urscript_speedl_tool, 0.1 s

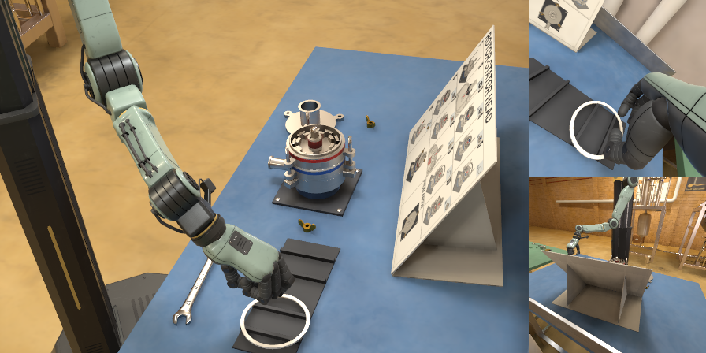R -106 1014 940, 0 100 1, 94 1 -34, 14, tips 22 33 129, 23 80 131, 8 52 90, -14 48 79. Base. Camera 1110, -6 62 78, 100 9 0

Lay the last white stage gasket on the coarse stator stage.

speedl(in_tool([-0.009, 0.029, 0.023, 0.00, 0.00, 0.00]), a=5)
rq_move(224)
set_thumb([0.000, 0.000, 0.000])
set_index([0.000, 0.000, 0.000])
set_middle([0.000, 0.000, 0.000])
set_ring([0.000, 0.000, 0.000])
set_base([0.000, 0.000, 0.00])
